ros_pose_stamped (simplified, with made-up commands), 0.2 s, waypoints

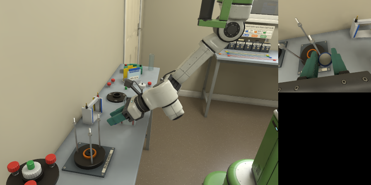R 717 405 157, 80 9 -60, 12 -99 0, 33. Base. Camera 474 1025 619, 20 -86 -46, -97 -26 5
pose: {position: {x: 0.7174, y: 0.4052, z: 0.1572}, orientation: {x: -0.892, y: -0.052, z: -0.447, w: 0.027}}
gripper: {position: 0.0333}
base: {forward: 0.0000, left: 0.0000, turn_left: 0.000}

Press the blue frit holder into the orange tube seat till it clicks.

pose: {position: {x: 0.7103, y: 0.4491, z: 0.1472}, orientation: {x: -0.890, y: -0.077, z: -0.447, w: 0.039}}
gripper: {position: 0.0000}
